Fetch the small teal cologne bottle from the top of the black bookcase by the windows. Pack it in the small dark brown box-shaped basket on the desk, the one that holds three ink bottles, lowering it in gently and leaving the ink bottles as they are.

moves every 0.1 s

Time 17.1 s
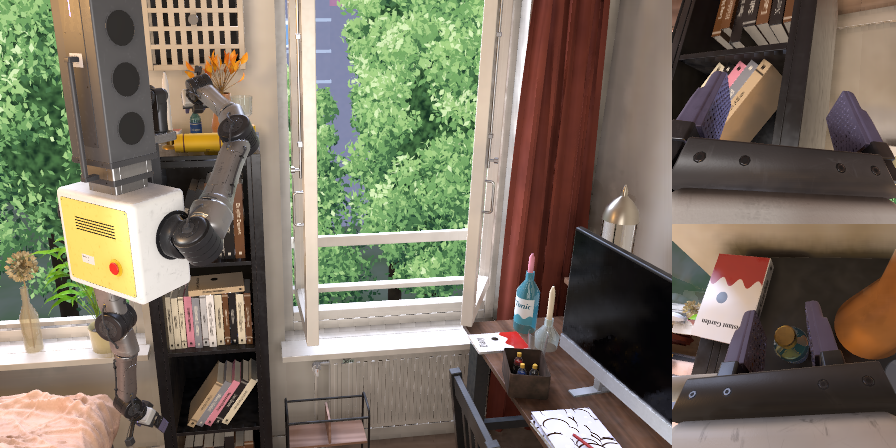C519 R373584797468550581593500536039e427589694 L334854712525583550408504539094e324734683

hold
hold
hold
hold
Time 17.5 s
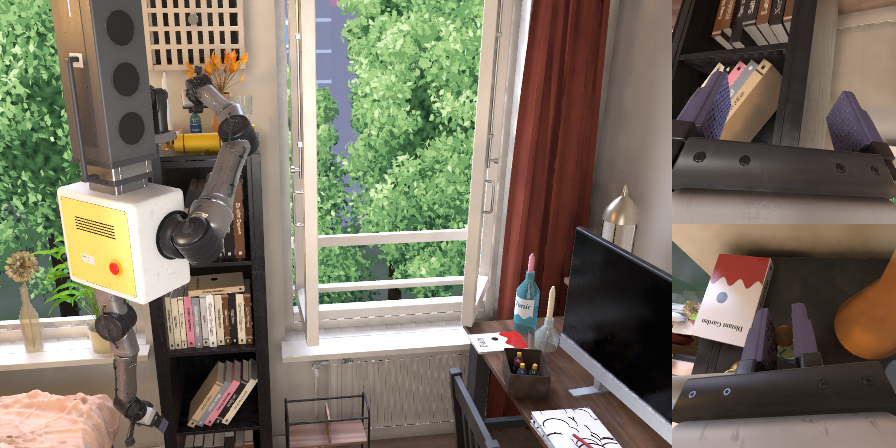C519 R373584797468550581593500536017e427589694 L334854712525583550408504539094e324734683

hold
R500499499
R501495497
R502488495
R504480491
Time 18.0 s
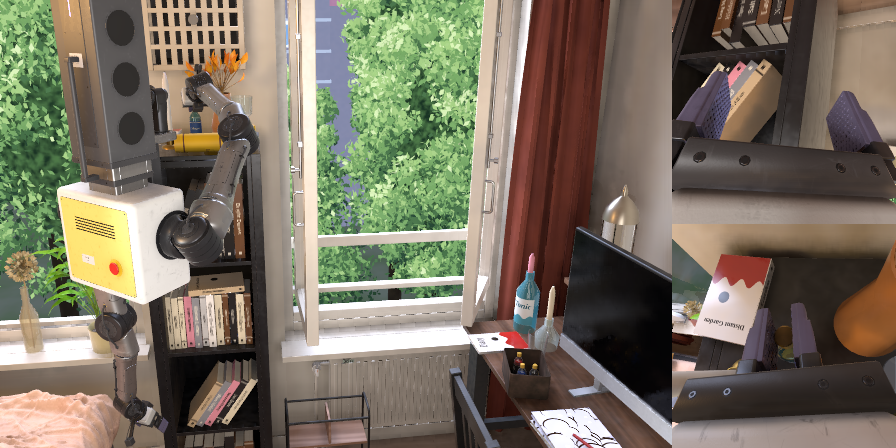C519 R373581796468550581593500536017e427588693 L334854712525583550408504539094e324734683

R506473485
R511467478
R516464472
R521467467
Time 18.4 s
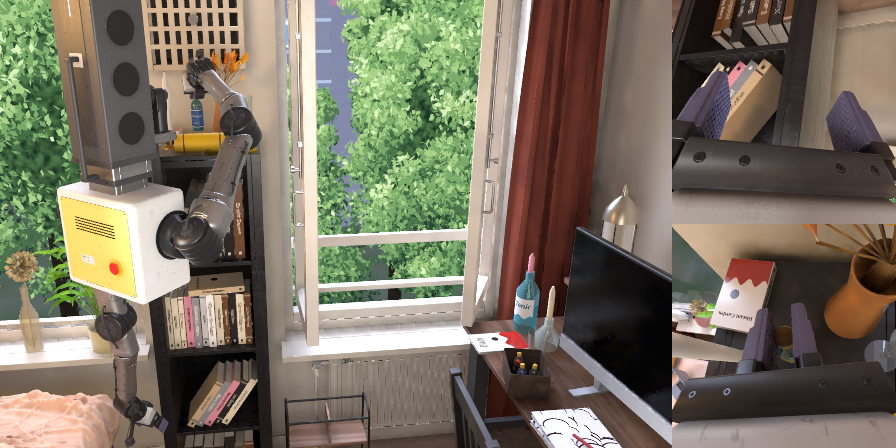C519 R378568787469550581593500536017e431581687 L334854712525583550408504539094e324734683

R525471464
R529477461
R531483460
R533488460
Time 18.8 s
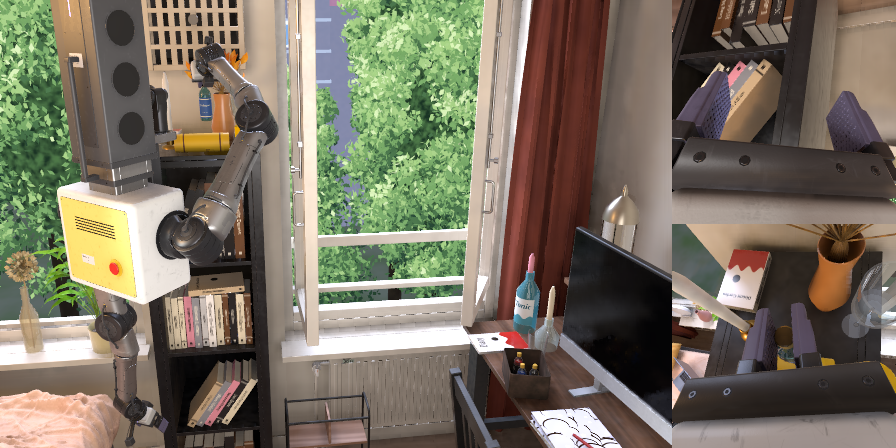C519 R390558770469549581593500536017e445576675 L334854712525583550408505539094e324734683

R535492460
R535495461e536499465
R534498462e533501466
R530500468e528504472 Le499500500
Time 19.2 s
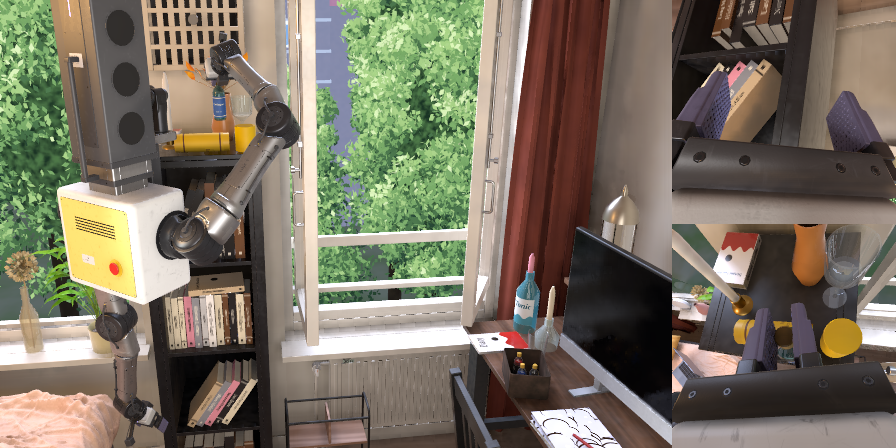C519 R404555753469549581593500536017e461576660 L334854712525583550408504539094e325734683

R525501475499501500500e523506478
R517501482
R511501488500500500500
R506501494
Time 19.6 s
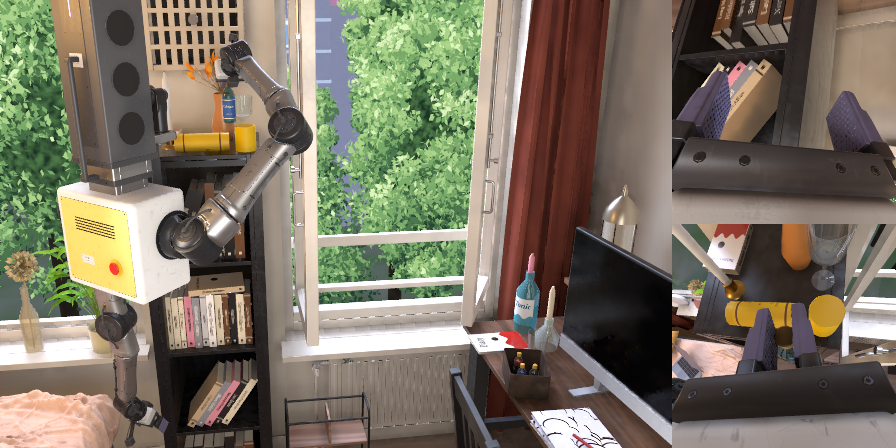C519 R413556744469550581594500535017e469578653 L334854712525583550408505539094e324734683

hold
hold
hold
B501499499
B504495496
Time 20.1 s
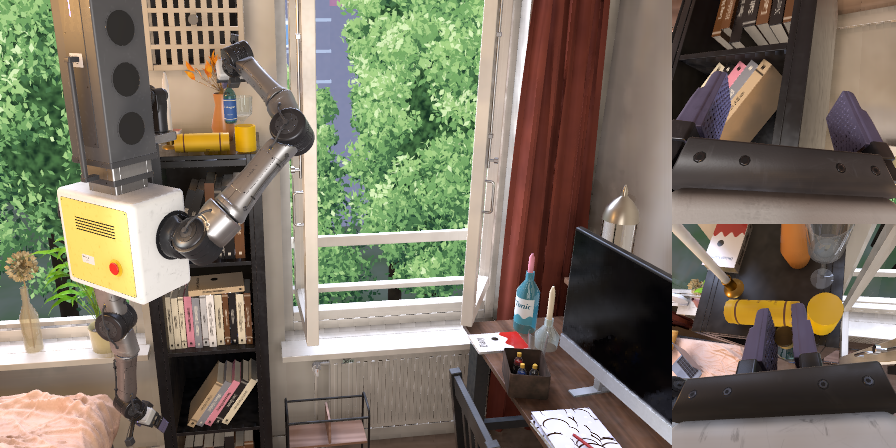C519 R413556744469550581594500535017e469578652 L334854712525583550408504540094e324734683

B509489492
B514483488
B518478484
B523473480
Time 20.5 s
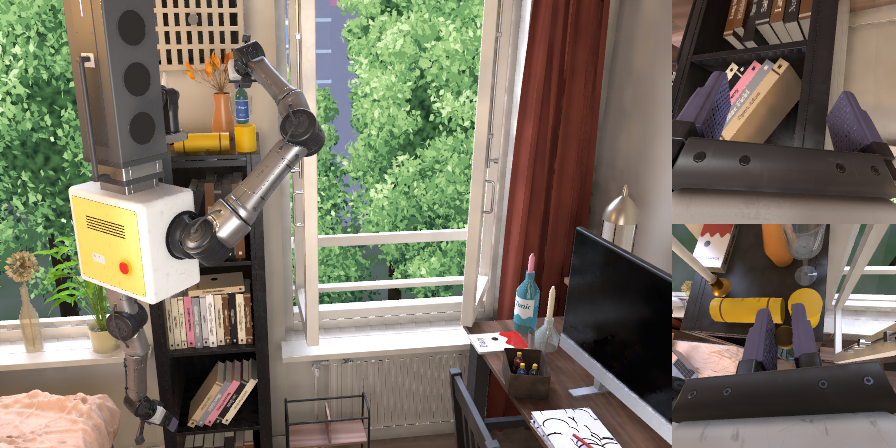C519 R425556743472550582595500532017e478578649 L345854714527583549410504543094e334734685

B528469476
B532465472
B536462469
B541459467
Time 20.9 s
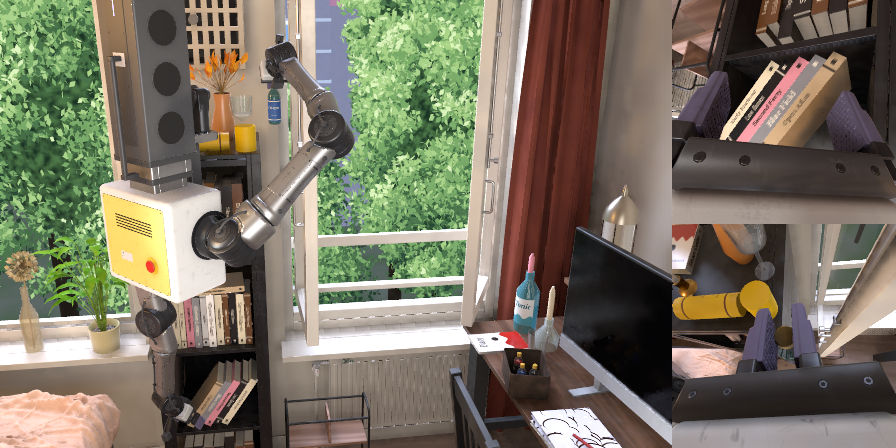C519 R453556740479550584597501524017e498578642 L370854717531583546413504550094e358734690

B545456465
B549455463
B553455461
B555456460
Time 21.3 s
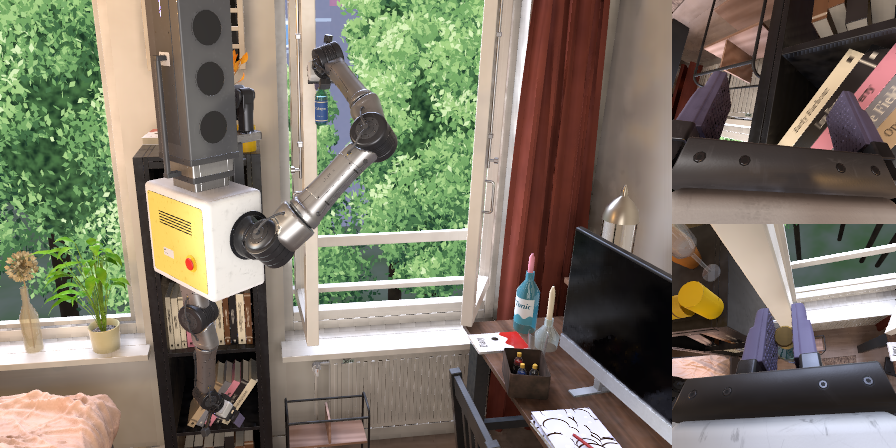C519 R492556735488549586599500513017e526578633 L407854722536583543420504559094e391734696

B557457459
B558458459
B558460460
B559463461
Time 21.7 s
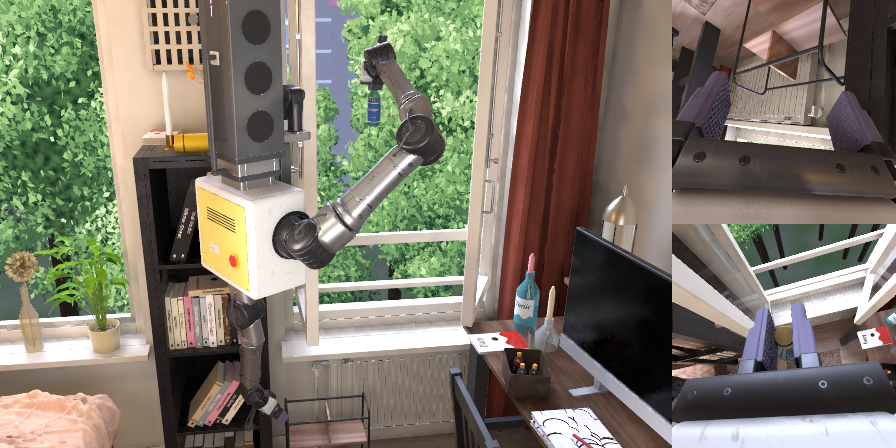C519 R533556728499550587600500501017e554578623 L447854726541583538427505569094e428734702

B558466462
B556469464
B553473466
B550477469
